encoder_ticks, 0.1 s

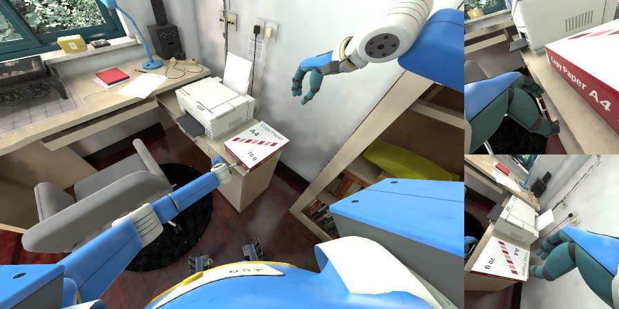R joints 36 98 -14 127 82 -68 43, 501 -302 1036, 10 1 -100, 99 10 10, 25, tips 15 27 124, 21 66 125, 4 67 125. L joints 37 6 -61 63 -9 -57 113, 604 -73 574, 23 -37 -90, -88 -48 -3, 74, tips 15 -2 124, 21 -91 126, 4 -92 125. Torso joints 506. Base. Head -12 52. Camera 126 -16 1290, 61 -12 -78, -20 -98 0
2462,3166,1884,3491,2985,1279,2541,25,15,27,124,21,66,125,4,67,125,2474,2120,1349,2768,1950,1394,3338,74,15,-2,124,21,-91,126,4,-92,125,506,0,0,2048,1916,2634

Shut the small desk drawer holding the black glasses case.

2460,3165,1883,3487,2984,1281,2538,25,15,27,124,21,66,125,4,67,125,2483,2107,1348,2746,1951,1412,3336,74,15,-2,124,25,-91,126,4,-92,125,506,0,0,2048,1918,2634
